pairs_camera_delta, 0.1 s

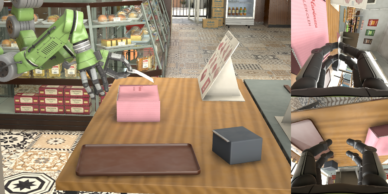R -160 -19 1596, 34 92 20, 15 -27 95, 36, tips 19 -26 147, 18 26 147, -18 26 147, -18 -26 147. L -65 -107 1833, 95 30 11, 31 -92 -25, 0, tips 18 3 145, 18 -6 145, -18 -5 145, -18 4 145. Base. Camera 571, 0 -96 -27

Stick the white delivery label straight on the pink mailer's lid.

R: position x=-1 y=-2 z=+2 rotation rx=-0.1 ry=+0.0 rz=+0.0 grip=-1 index index_x=+0 index_y=+0 index_z=+0 middle middle_x=+0 middle_y=+0 middle_z=+0 ring ring_x=+0 ring_y=+0 ring_z=+0 | L: position x=-1 y=-1 z=+2 rotation rx=-0.1 ry=+0.0 rz=-0.1 thumb thumb_x=+0 thumb_y=-33 thumb_z=-24 index index_x=+0 index_y=+44 index_z=-39 middle middle_x=+0 middle_y=+43 middle_z=-37 ring ring_x=+0 ring_y=-40 ring_z=-32 | base forward=+0 left=+0 turn_left=+0.0
